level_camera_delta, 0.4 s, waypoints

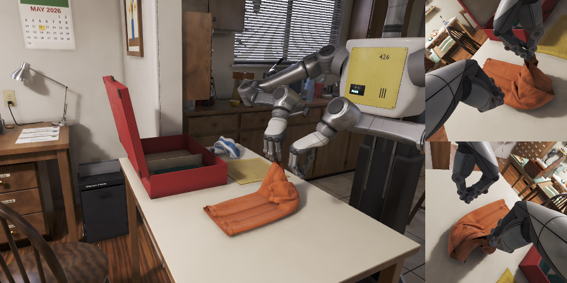R 249 366 977, 8 100 4, -56 8 -83, 0, tips 17 44 134, 25 52 135, 6 56 136, -11 52 131. L 304 371 863, 7 100 5, 100 -7 -1, 0, tips 17 -43 134, 25 -53 135, 6 -55 135, -11 -55 131. Base. Camera 522, 1 30 95, 100 -3 0

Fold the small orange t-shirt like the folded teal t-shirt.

R503503502t502521491i497490496m500491496r500500500 L505500499500500500501t499504499i502489502m500492500r500492501 B500500500
